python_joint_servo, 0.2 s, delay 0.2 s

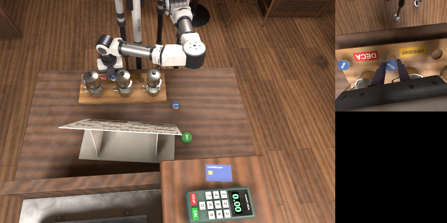R joints 14 98 93 121 -95 -84 -117, 353 -402 55, 0 0 -100, 30 95 0, 31. Torso joints 637. Base. Camera 1012 -539 973, -36 28 -89, 49 87 7
arm.servo_j([0.244, 1.703, 1.615, 2.110, -1.657, -1.465, -2.038])
arm.gripper.move(0.031)
torso.move(0.637)
base.move(0.000, 0.000, 0.000)

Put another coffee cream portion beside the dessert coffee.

arm.servo_j([0.252, 1.679, 1.648, 2.112, -1.619, -1.449, -2.050])
arm.gripper.move(0.025)
